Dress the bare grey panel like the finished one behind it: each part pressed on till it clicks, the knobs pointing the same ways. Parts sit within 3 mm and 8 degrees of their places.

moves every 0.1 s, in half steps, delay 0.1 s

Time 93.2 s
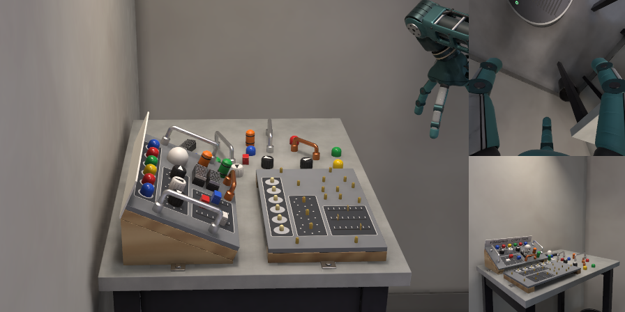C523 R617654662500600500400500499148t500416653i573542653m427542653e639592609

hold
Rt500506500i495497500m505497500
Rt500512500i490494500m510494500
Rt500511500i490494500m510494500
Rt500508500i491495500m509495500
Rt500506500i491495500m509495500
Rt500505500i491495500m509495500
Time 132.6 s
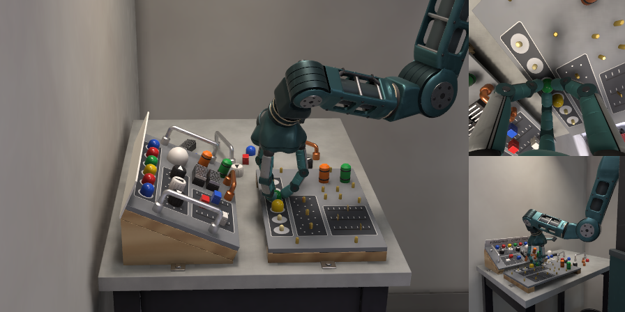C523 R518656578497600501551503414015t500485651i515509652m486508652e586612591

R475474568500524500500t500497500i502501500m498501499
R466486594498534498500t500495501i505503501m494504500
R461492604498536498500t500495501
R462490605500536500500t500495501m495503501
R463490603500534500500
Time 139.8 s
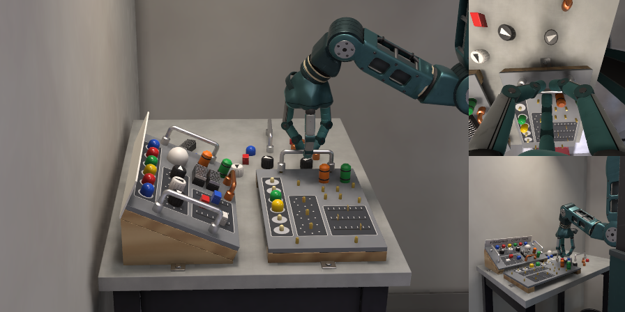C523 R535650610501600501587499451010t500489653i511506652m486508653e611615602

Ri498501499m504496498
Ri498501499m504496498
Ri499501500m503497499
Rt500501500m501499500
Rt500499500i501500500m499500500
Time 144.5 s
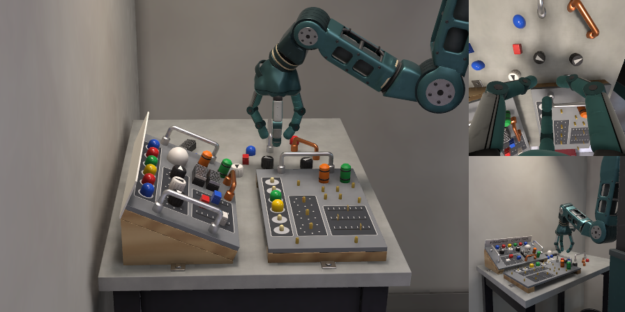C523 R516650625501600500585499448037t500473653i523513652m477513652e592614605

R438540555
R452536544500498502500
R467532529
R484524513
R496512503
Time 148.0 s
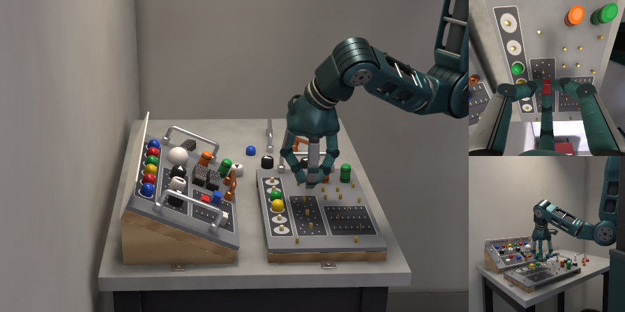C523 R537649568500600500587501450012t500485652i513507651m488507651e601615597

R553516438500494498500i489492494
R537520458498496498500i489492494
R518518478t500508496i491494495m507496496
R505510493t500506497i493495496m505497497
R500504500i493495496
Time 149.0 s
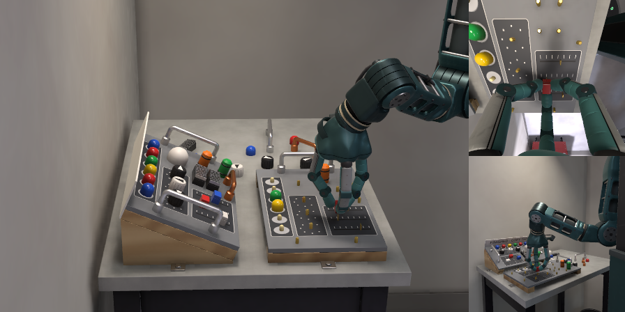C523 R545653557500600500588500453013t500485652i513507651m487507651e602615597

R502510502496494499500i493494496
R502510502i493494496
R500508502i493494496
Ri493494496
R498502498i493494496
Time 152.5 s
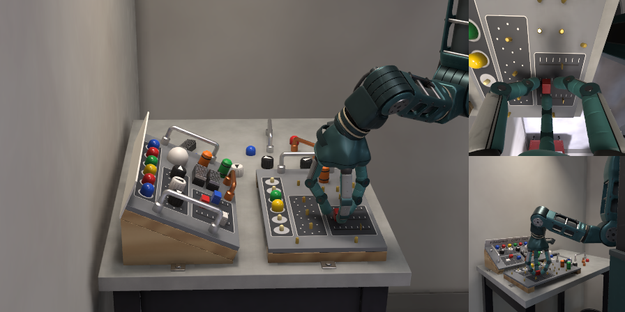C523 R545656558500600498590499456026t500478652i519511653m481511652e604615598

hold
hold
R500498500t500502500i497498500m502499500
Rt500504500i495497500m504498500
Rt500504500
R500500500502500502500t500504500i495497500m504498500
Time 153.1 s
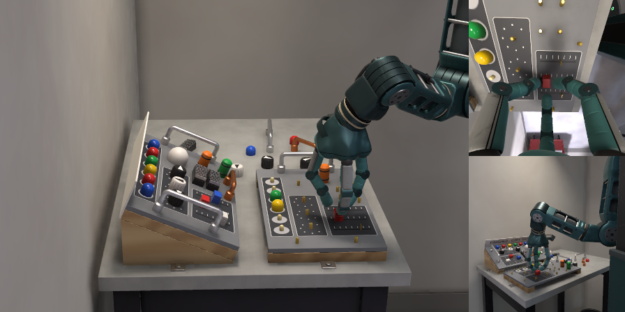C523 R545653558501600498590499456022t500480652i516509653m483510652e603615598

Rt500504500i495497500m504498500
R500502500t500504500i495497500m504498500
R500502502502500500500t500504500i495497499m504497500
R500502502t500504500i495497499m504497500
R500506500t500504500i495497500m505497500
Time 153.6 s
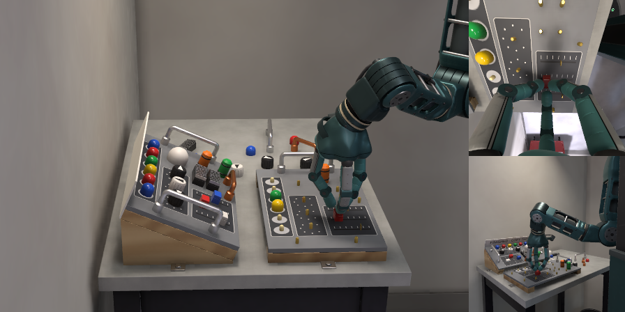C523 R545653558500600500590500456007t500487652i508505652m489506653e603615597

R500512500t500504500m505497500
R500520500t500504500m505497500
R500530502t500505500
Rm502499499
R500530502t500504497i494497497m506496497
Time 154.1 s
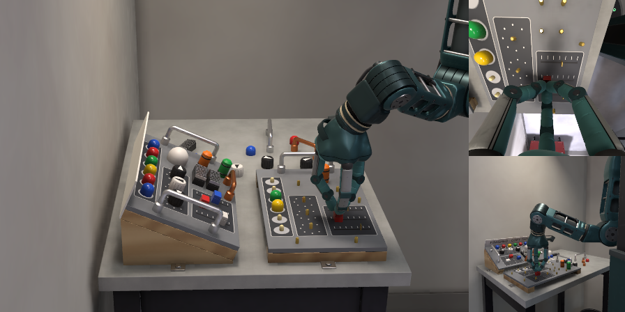C523 R545654558499600499590501456000t500491654i506503653m493504653e603615597

R500530502t500519488i476486482m525486482
Rt500533474i461477460m540477460
R501524504t500538467i457475449m543475449
R503508504t500526479i468482467m532482467
R504490507t500500494i496498492m505497492
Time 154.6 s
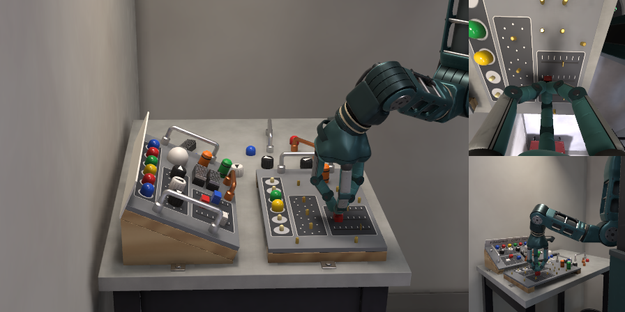C523 R545655557499600499590501456000t500492652i504502651m495503651e603615597

R501480526502506498500t500480501i519511501m482510501
R498476549500512500500t500478502i521512502m480512502
R494478575500520500500t500483503
R490480594500526500500
R487482598500530500500i503502501
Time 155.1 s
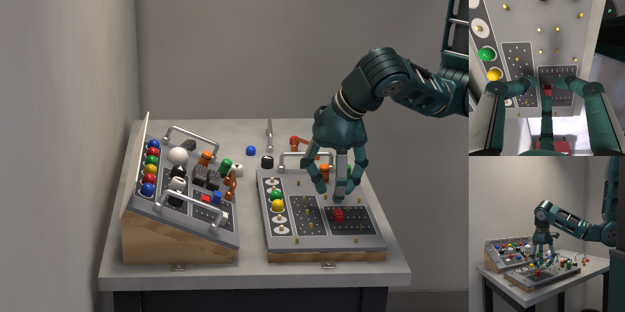C523 R544650570500600500584499446039t500471652i524514652m476514652e606615601

R485482599502530500500
R487482598502532500500
R489482598502534500500
R489484600502534502500
R488490602502532502500
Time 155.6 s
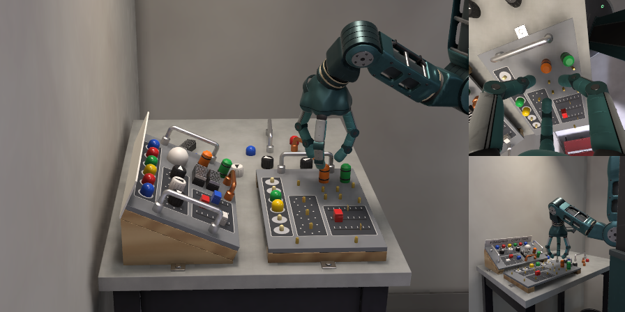C523 R541645594501600499567499426043t500471652i526515653m474515652e609615602

R485500601502532500500
R485512597502530500500
R487536588502526500500
R490556575502520500500
R494558552502514502500
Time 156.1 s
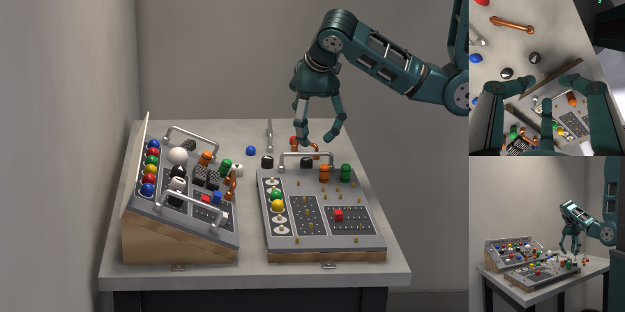C523 R538649623501600499542499409043t500471652i526515653m474515652e606615602

R496548533502510502500
R497530515
R497514505
hold
hold
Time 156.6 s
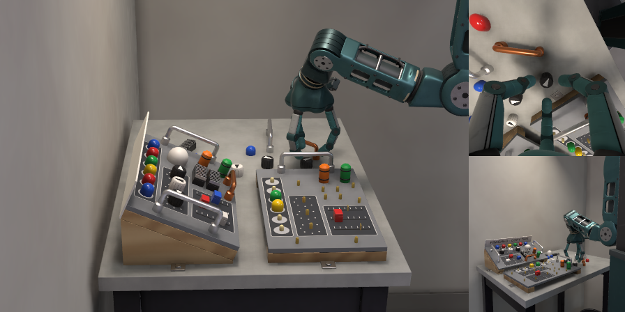C523 R537658629500600500536500407043t500471652i526515653m474515652e607615602

hold
R500514500t500504500i495497500m504498500
R500528500
R500530500t500504500i495497499m504498500
R500522500t500504500i495497499m504498500
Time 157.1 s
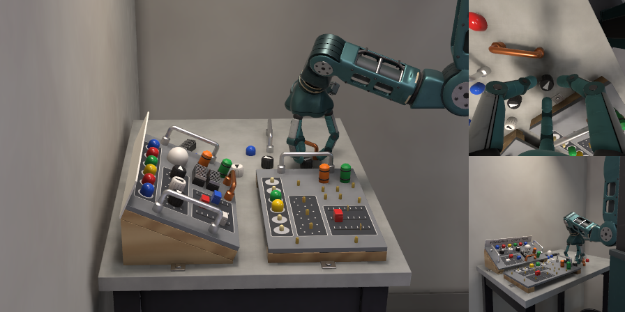C523 R537662629500600500536500407035t500474652i522513653m477513652e608615602

R500512500t500504500i496497500m504498500
Rt500504500i496498500m504498500
Rt500504500i496498500m504498500
Rt500504500i496498500m504498500
Rt500499500i499500500m501500500
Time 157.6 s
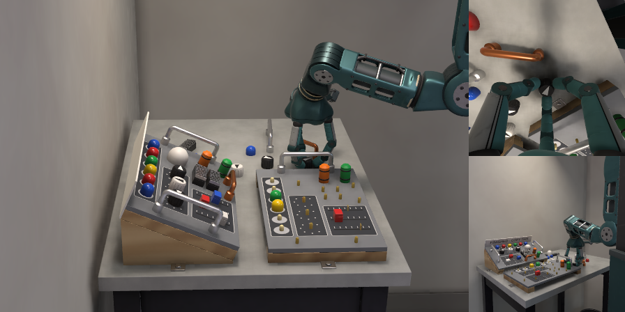C523 R537664629500600500536500407023t500480652i517510653m482510653e608615602

Rt500505497i492496496m508496496
Rt500512494i485491491m515491491
Rt500516493i480489488m520489488
hold
Rm518489490
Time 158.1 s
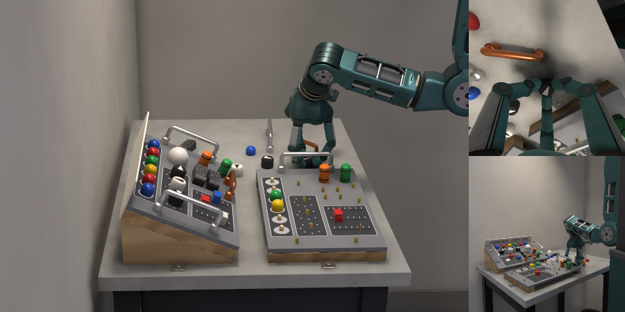C523 R537664629500600500536500407019t500482651i515509652m484509651e608615602

hold
Rt500514493
hold
R500496498
R499476494500496500500
R499452486500492500500
R498438468500482500500
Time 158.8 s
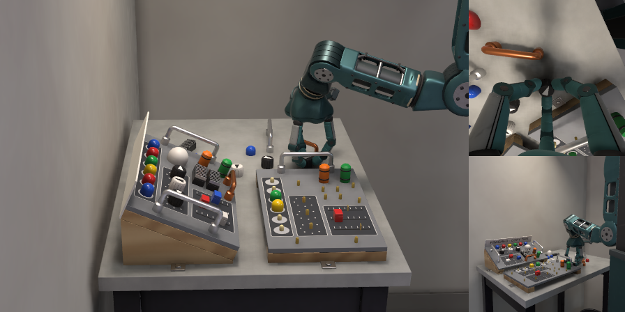C523 R537661628500600500538500407019t500482651i515509652m484509651e608615602

R495434452500470500500
R493434444500466500500
R495440444500466500500
R495452444498464498500
R493464444498464498500
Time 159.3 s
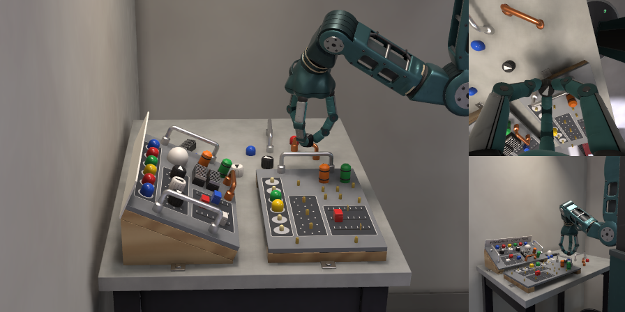C523 R536645617499600501559501419019t500482651i515509652m484509651e606615602

R493484444500466500500
R495502446500466500500
R495512446498466500500
R495514444498466500500
R495516444498466498500
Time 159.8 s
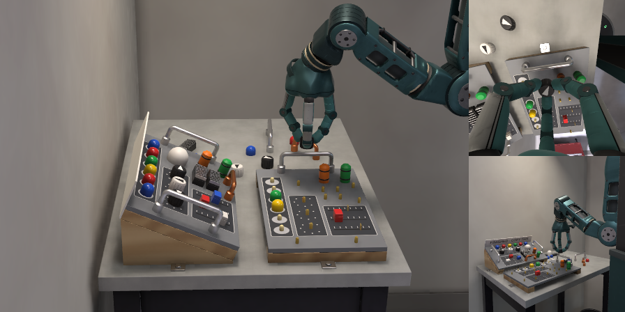C523 R534642600500600501584501446019t500482651i515509652m484509651e606615602

R495516444498464498500
R493516444500464500500
R495516442500466500500
R495518442498466500500
R493522444498468500500
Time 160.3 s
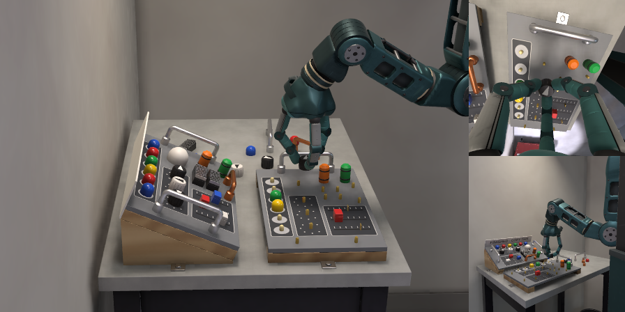C523 R532646584501600501597500476019t500482651i515509652m484509651e606615601

R495526454498474500500
R496530470498482500500
R499522486
R501512496
R500504500
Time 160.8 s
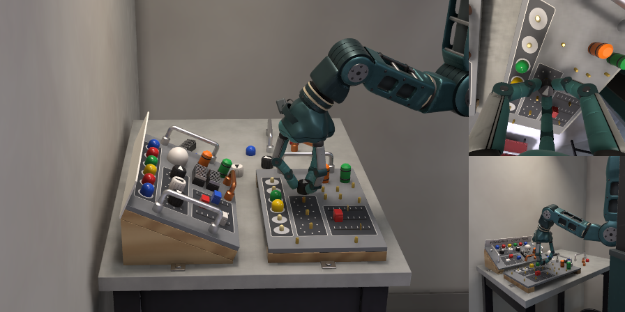C523 R531653575501600500600499494019t500482651i515509652m484509651e606615601

hold
hold
hold
R500504500500506502500
R500506502503512504500
R502508502
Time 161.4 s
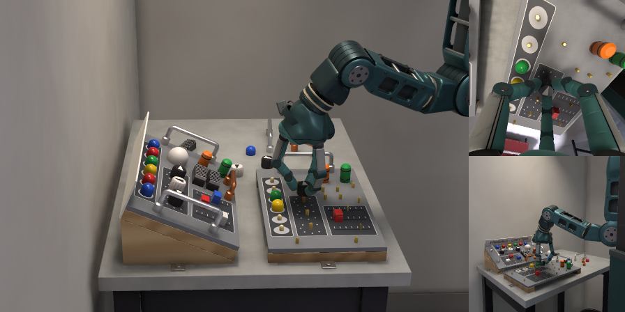C523 R531654575500600500600500490019t500482651i515509652m484509651e606615601

R502510502
R500512500
R500512500
R500508500
hold
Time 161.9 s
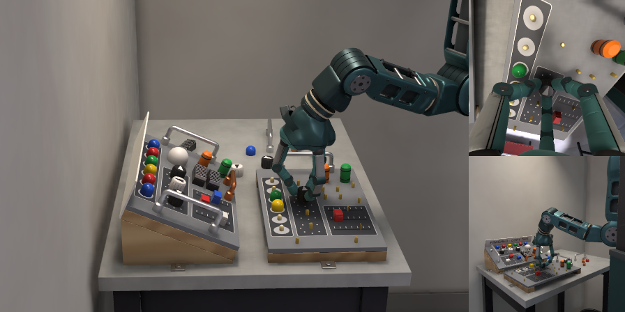C523 R531656576499600501599501488019t500482651i515509652m484509651e607615602

R500500500
hold
R500502500t500518490i477486484m523486485
R500506500t500531480i464479468m536479469
R500514500t500538471i456475453m544474455
R500522500t500538471m544474455
R502528500
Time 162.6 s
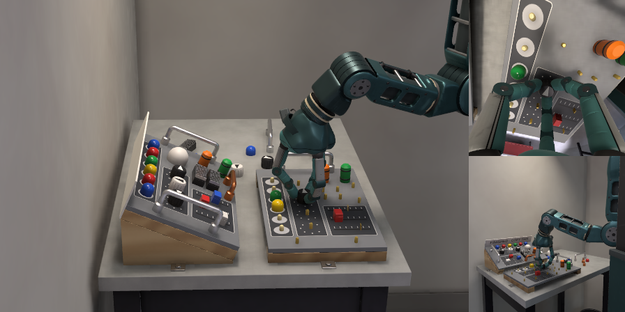C523 R531658576498600501599502488017t500483650i514508650m484509650e607615602

R502528502m544475455
hold
R500526500
hold
R502524500
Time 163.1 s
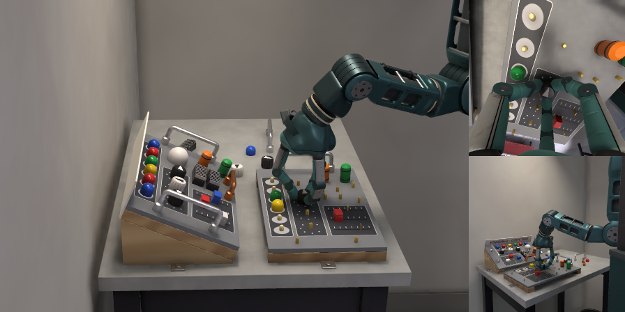C523 R531658576498600501599502488017t500483650i514508650m484509650e607615602

R500510500
R500496500
R500496500
R500496500
hold
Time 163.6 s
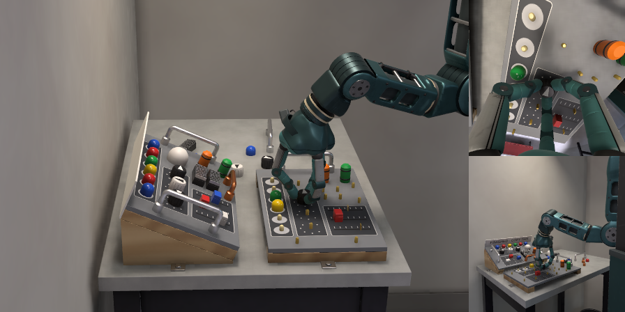C523 R531658576499600501599501488017t500483650i514508650m484509650e607615602

hold
Rt500521488i474485481m527485482
R500492500t500499500i499500500m501500500
R500486500i501500500m499500500
R500480500t500499500
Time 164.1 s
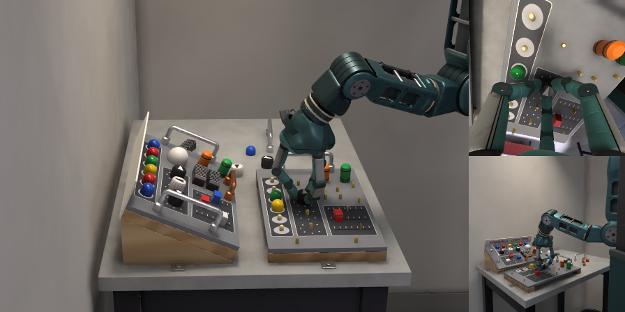C523 R531657576499600501599501488021t500481651i516509651m483510652e607615602

Rt500499499i500500499m500500499
Rt500498500i502501500m499501500
Rt500496501i505503501m497502501
Rt500496501i505503501m496502501
R500496502t500496501i504502501
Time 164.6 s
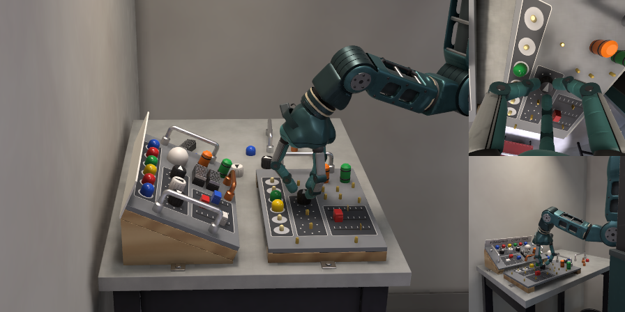C523 R531655576499600501599501488025t500479651i518510651m482511651e606615601

R495480515500504500500m498501501
R488462533500508500500t500498501i502501501m498501501
R477456560498514498500t500499501
R471460579498516498500
R472474575500514498500
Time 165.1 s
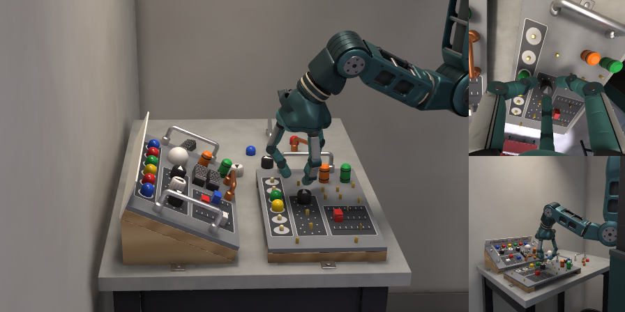C523 R528647585499600500598501481034t500474652i522513653m478513653e603615601

R481490557502512498500
R490500531
R498504509
R500504500500500502500
hold
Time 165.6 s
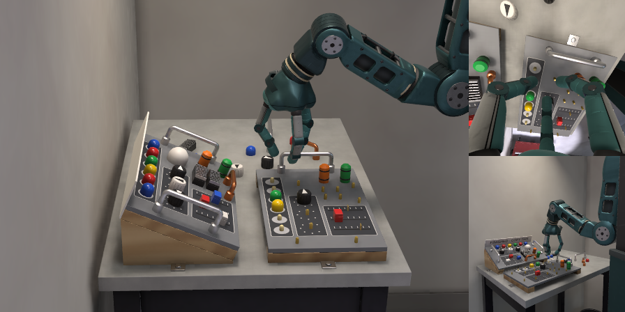C523 R524645595500600500597500474034t500474653i522513653m478513653e601615601

hold
hold
B504500505
B513500517
B522501533
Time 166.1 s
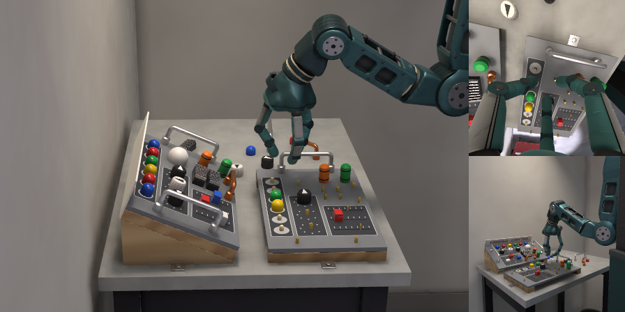C523 R524645596500600500597500474034t500474653i522513653m478513653e599615602

R494502501 B525501542
B518501534
hold
hold
hold
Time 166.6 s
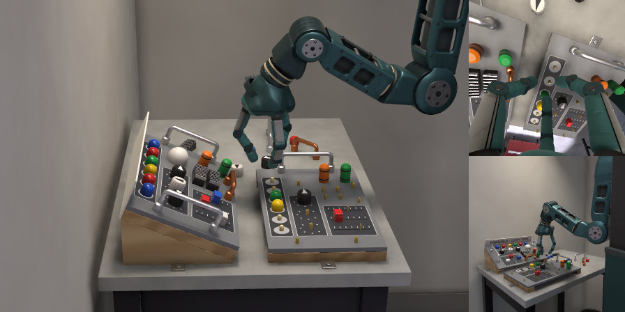C523 R514646591501600500599499483034t500474653i522513653m478513653e592615603

hold
hold
R491504504
hold
hold
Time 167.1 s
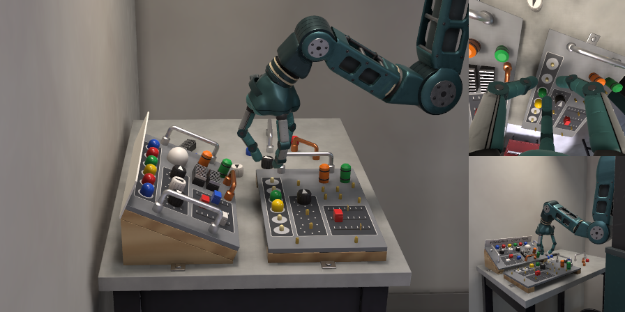C523 R516646591500600500598500483034t500474653i522513653m478513653e592615603

hold
hold
R480492520500508500500t500495500i505503500m495503500
R455484542500516500500t500491500i508505500m492505500
R436478558500520500500
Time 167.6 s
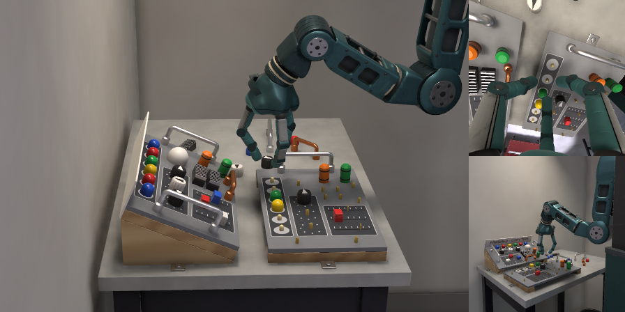C523 R513644593500600500598500478040t500471653i525514653m475514653e588614602

R428474567500524500500
R425476574500524500500
R423480576502522500500
R421484577502520500500
R419488575500520502500
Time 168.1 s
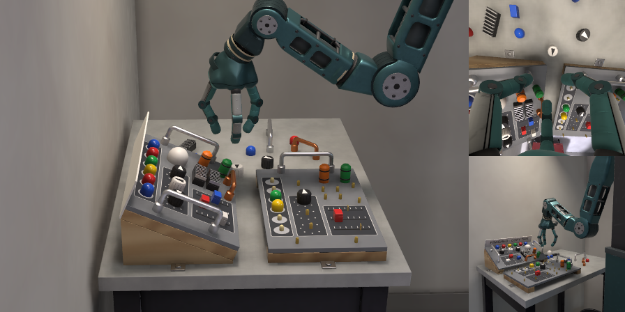C523 R494638613501600500591499459053t500465653i530517653m470517653e566609605

R419488575500518502500
R421488577502516502500
R421488577502516502500
R421488575500514502500
R421488575500512502500
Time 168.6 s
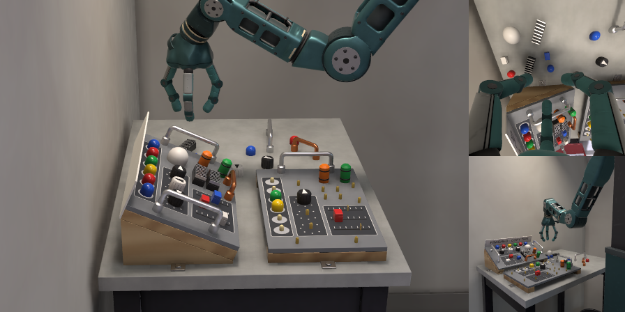C523 R472635634501600500583499444053t500465653i530517653m470517653e546597614

R425490572502512502500
R438498559502510502500
R455508542500506502500
R476510521
R493506504
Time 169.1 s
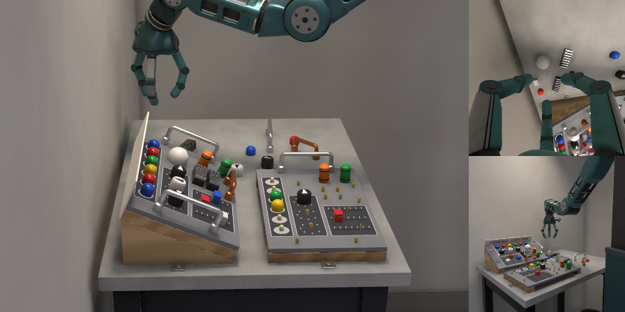C523 R456635650501600500578499437053t500465653i530517653m470517653e533582622

hold
R502502498
hold
hold
hold
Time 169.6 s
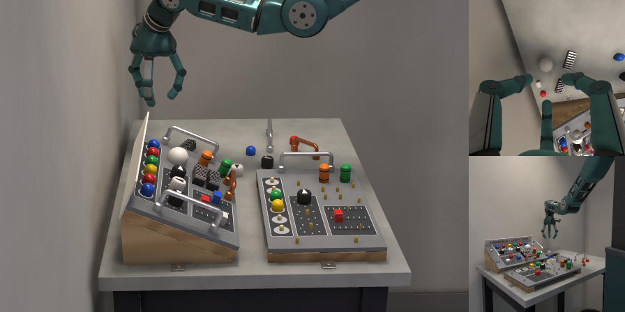C523 R456636650500600500578500438053t500465653i530517653m470517653e533583622

R500510500e500508500
R500524500e500524500
R500540500e500538500
R500550500e500542500
R500548500e500540500
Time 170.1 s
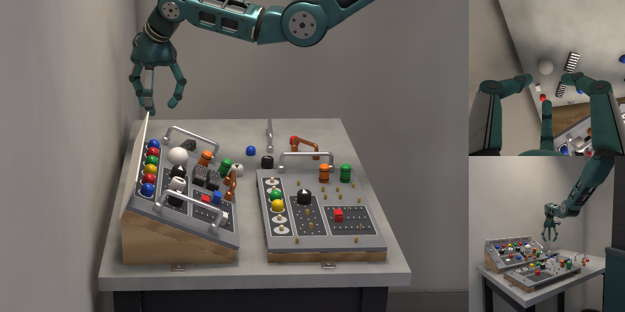C523 R456642650500600500578500438053t500465653i530517653m470517653e533588622

R500542500e500538500
R500538500e500538500
R500536500e500540500
R500534500e500540500
R500526500e498538500
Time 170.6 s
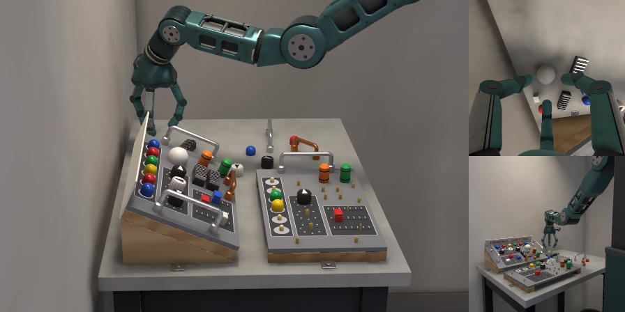C523 R456655650500600500578500438053t500465653i530517653m470517653e533601622

hold
hold
hold
hold
hold
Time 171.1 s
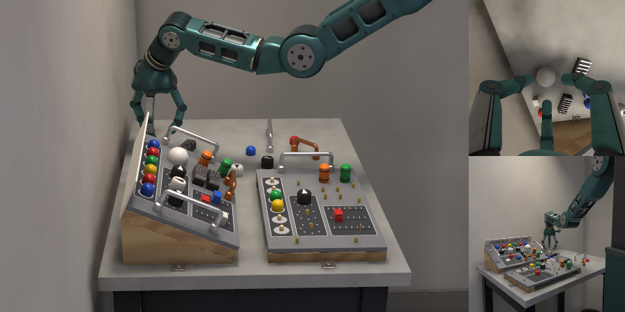C523 R456656650500600500578500438053t500465653i530517653m470517653e533603622

R498522500t500504500i497498500m503498500
R496540501t500505500i495497500m505497500
R498540500t500505500
R498530500t500505500i495497500m505497500
R500518500t500505500i495497500m505497500
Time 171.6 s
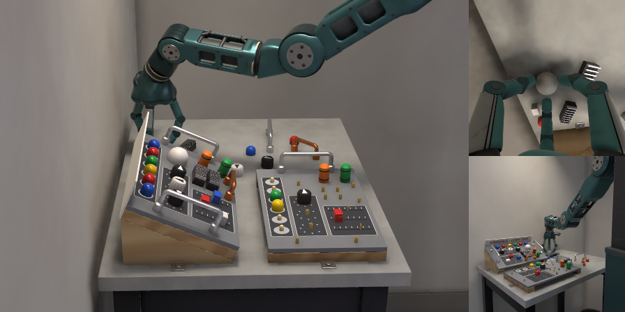C523 R455664650500600500578500438041t500471653i525515653m475515653e533602622

Rt500505500i495497500m505497500
Rt500505500i495497500m505497500
Rt500504499i495497498m505497498
Rt500509496i487493494m513493494
Rt500515493i480488489m520489489
R500498500t500516492i479488488m520488488
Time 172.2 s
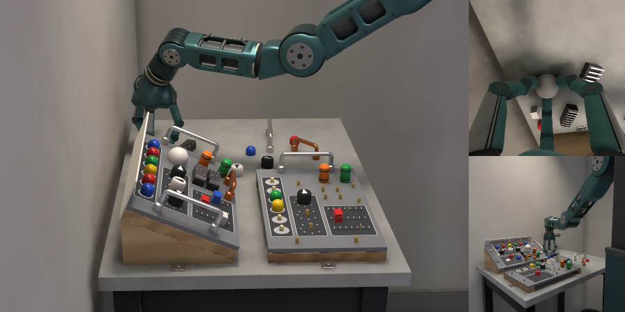C523 R455664650500600500578500438033t500475653i522513653m479512653e533603622

R504480497m520489490
R511462492t500515493m518490490
R526452476500498500500
R545454458500494498500
R564460442500490498500
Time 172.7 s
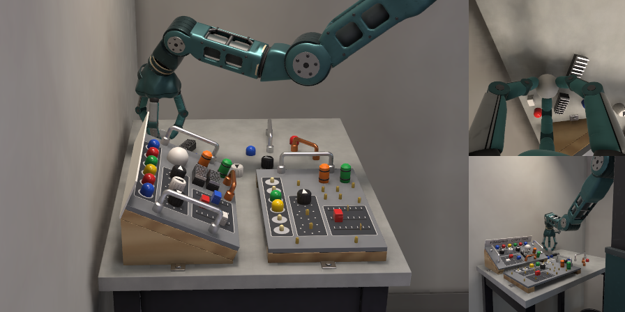C523 R461655645500600500579500439031t500476652i521512652m480512652e538609619

R574466432500488500500
R580470429500488500500
R582470429500486498500
R582468431499486496500
R582470431499486496500
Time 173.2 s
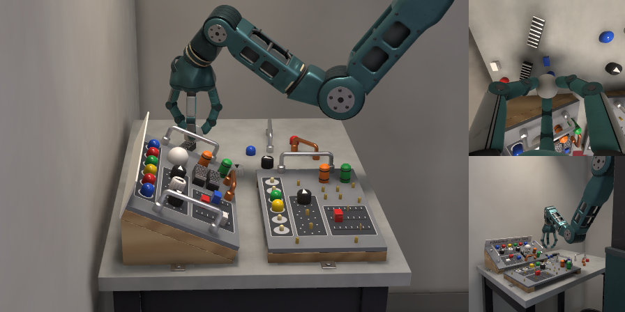C523 R479647628499600500585501448031t500476652i521512652m480512652e551621611

R584478432500484498500
R587486434500482498500
R590496437500482498500
R590506437500482498500
R592512439500480498500
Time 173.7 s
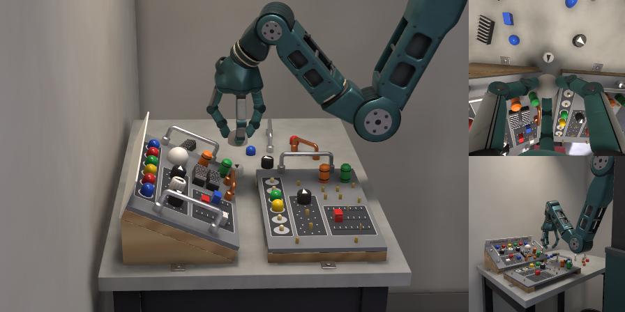C523 R505643608499600501593501464031t500476652i521512652m480512652e570631603

R594514440500478498500
R593518445498476498500
R590522450497476496500
R564534465500482498500
R535542481500490498500
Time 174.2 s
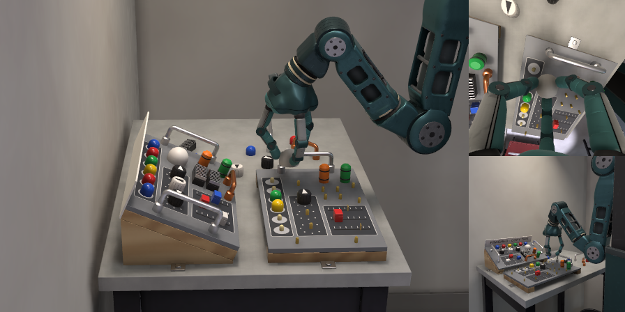C523 R528649594499600501599501483031t500476652i521512652m480512652e594635603

R513532491
R502516498
hold
hold
hold
